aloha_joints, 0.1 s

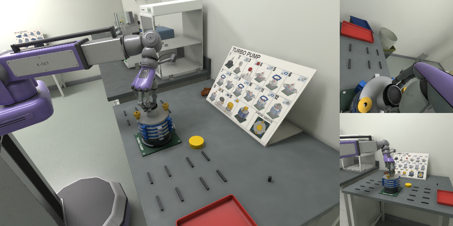R joints 33 93 126 -35 -106 107, 475 -403 172, 0 0 -100, -83 -56 0, 46, tips 14 16 122, 25 77 123, 6 78 123, -8 29 64, -18 31 56. Torso joints 689. Base. Camera 234 -969 516, 41 73 -54, 83 -55 -11
[0.573, 1.626, 0.126, -0.614, -1.856, 1.866, 0.49, 0.014, 0.016, 0.122, 0.025, 0.077, 0.123, 0.006, 0.078, 0.123, -0.008, 0.029, 0.064, -0.018, 0.031, 0.056, 0.689, 0.000, 0.000, 0.000]

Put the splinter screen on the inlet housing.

[0.573, 1.625, 0.126, -0.613, -1.855, 1.867, 0.50, 0.014, 0.016, 0.121, 0.025, 0.078, 0.123, 0.006, 0.079, 0.123, -0.009, 0.029, 0.064, -0.017, 0.031, 0.056, 0.689, 0.000, 0.000, 0.000]
